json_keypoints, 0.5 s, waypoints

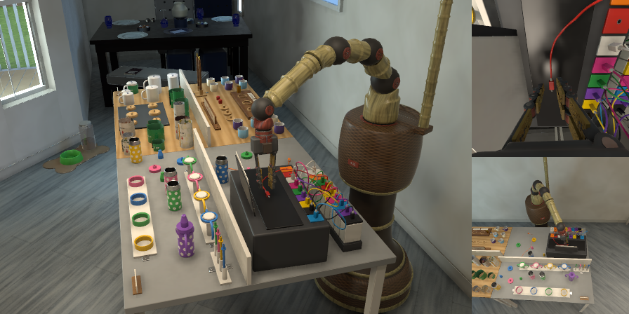R 834 77 214, 9 18 -98, -90 43 0, 28. Base. Camera 1839 1163 1102, -55 -69 -47, -78 63 -1
{"arm": {"points": [823.2, 54.6, 331.9, 855.8, 66.1, 214.5, 812.2, 87.2, 214.4]}, "base": [0.0, 0.0, 0.000]}

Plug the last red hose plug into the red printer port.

{"arm": {"points": [820.0, 53.1, 326.6, 852.3, 64.7, 209.0, 808.5, 85.4, 209.1]}, "base": [0.1, 0.1, 0.000]}
